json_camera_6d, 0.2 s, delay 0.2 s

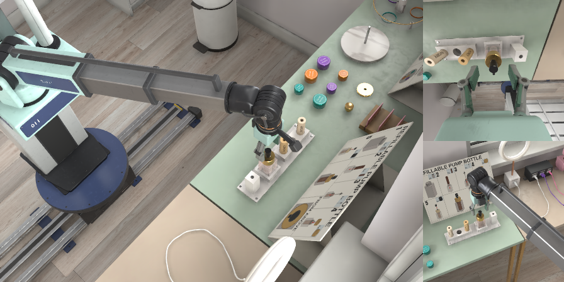R 164 22 1358, 9 50 86, -66 67 -32, 61. Base. Camera 2127, -9 -50 -86
{"arm": {"position": [0.164, 0.022, 1.358], "rotation": [0.743, 0.542, -0.393, -0.663, 0.674, -0.325], "gripper": 0.061}, "base": [0.000, 0.000, 0.000]}

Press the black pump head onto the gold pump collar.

{"arm": {"position": [0.120, -0.038, 1.325], "rotation": [0.743, 0.542, -0.393, -0.663, 0.674, -0.324], "gripper": 0.061}, "base": [0.000, 0.000, 0.000]}
